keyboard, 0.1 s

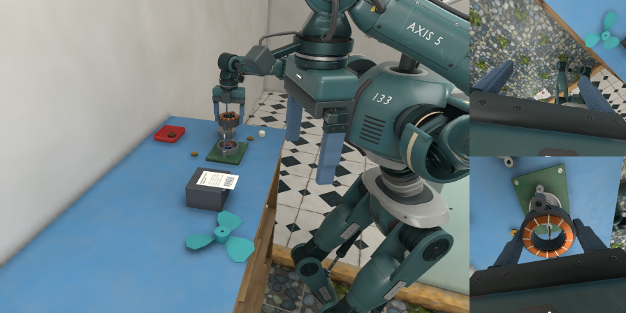R -16 489 1143, 0 100 0, 97 0 -25, 82. L 103 220 403, 0 100 0, -19 0 98, 110. Base. Camera 635, 1 49 87, 100 -1 0

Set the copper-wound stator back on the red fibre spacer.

R> f3 w2 x10
